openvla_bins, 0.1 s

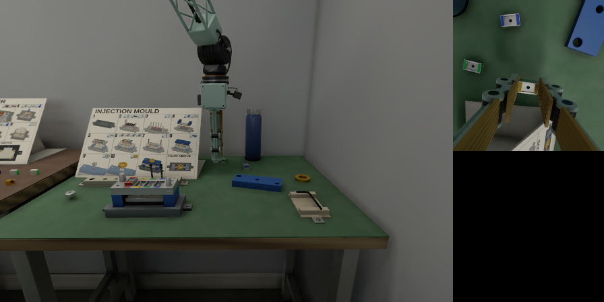R -33 5 807, 1 96 29, -10 29 -95, 33. Base. Camera 1089, -1 -96 -28

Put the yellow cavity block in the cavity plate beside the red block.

120 122 114 127 126 127 42 128 128 128
